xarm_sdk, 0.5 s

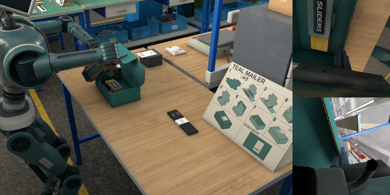R 523 -49 232, 96 1 28, -28 -1 96, 2. L 395 74 66, 1 -1 -100, -100 -1 -1, 3. Base. Camera 4 -1345 849, 37 76 -53, 89 -45 -1
right.set_servo_cartesian([522.8, -48.8, 231.8, 73.7, -0.2, 90.5])
right.set_gripper_position(18)
left.set_servo_cartesian([395.3, 73.5, 65.9, -179.7, -0.8, -89.6])
left.set_gripper_position(21)
base.move(0.0, 0.0, 0.0)

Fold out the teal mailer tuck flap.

right.set_servo_cartesian([526.6, -49.5, 223.1, 60.5, -0.6, 90.6])
right.set_gripper_position(4)
left.set_servo_cartesian([394.6, 74.2, 60.0, -179.9, -0.6, -89.6])
left.set_gripper_position(2)
base.move(0.0, 0.1, 0.0)
